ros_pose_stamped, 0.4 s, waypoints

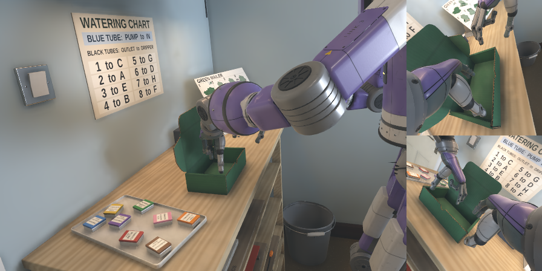R 425 -62 922, 34 14 -93, 85 37 37, 66, tips 15 9 124, 23 91 125, 6 88 125, -10 41 66. L 480 96 894, 1 -1 -100, -52 85 -2, 92, tips 14 4 124, 23 -101 125, 7 -104 124, -10 -40 66. Base. Camera 173 869 1241, 39 -87 -30, -92 -37 -11
right_pose: {position: {x: 0.4248, y: -0.0624, z: 0.9225}, orientation: {x: 0.541, y: 0.820, z: 0.157, w: 0.104}}
right_gripper: {position: 0.0661}
right_thumb: {thumb_x: 0.0152, thumb_y: 0.0086, thumb_z: 0.1244}
right_index: {index_x: 0.0232, index_y: 0.0910, index_z: 0.1253}
right_middle: {middle_x: 0.0063, middle_y: 0.0885, middle_z: 0.1250}
right_ring: {ring_x: -0.0101, ring_y: 0.0406, ring_z: 0.0664}
left_pose: {position: {x: 0.4801, y: 0.0956, z: 0.8936}, orientation: {x: -0.273, y: 0.962, z: -0.007, w: 0.005}}
left_gripper: {position: 0.0919}
left_thumb: {thumb_x: 0.0135, thumb_y: 0.0042, thumb_z: 0.1243}
left_index: {index_x: 0.0232, index_y: -0.1014, index_z: 0.1249}
left_middle: {middle_x: 0.0066, middle_y: -0.1041, middle_z: 0.1244}
left_ring: {ring_x: -0.0102, ring_y: -0.0402, ring_z: 0.0658}
base: {forward: 0.0000, left: 0.0000, turn_left: 0.000}

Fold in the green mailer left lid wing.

right_pose: {position: {x: 0.4451, y: -0.0326, z: 0.9225}, orientation: {x: 0.439, y: 0.891, z: 0.098, w: 0.057}}
right_gripper: {position: 0.0476}
right_thumb: {thumb_x: 0.0153, thumb_y: 0.0162, thumb_z: 0.1244}
right_index: {index_x: 0.0232, index_y: 0.0774, index_z: 0.1254}
right_middle: {middle_x: 0.0063, middle_y: 0.0772, middle_z: 0.1250}
right_ring: {ring_x: -0.0101, ring_y: 0.0402, ring_z: 0.0670}
left_pose: {position: {x: 0.4687, y: 0.1773, z: 0.9236}, orientation: {x: -0.254, y: 0.966, z: -0.054, w: 0.012}}
left_gripper: {position: 0.0960}
left_thumb: {thumb_x: 0.0155, thumb_y: 0.0126, thumb_z: 0.1224}
left_index: {index_x: 0.0232, index_y: -0.1064, index_z: 0.1249}
left_middle: {middle_x: 0.0060, middle_y: -0.1069, middle_z: 0.1246}
left_ring: {ring_x: -0.0102, ring_y: -0.0401, ring_z: 0.0659}
base: {forward: -0.0003, left: -0.0001, turn_left: 0.000}
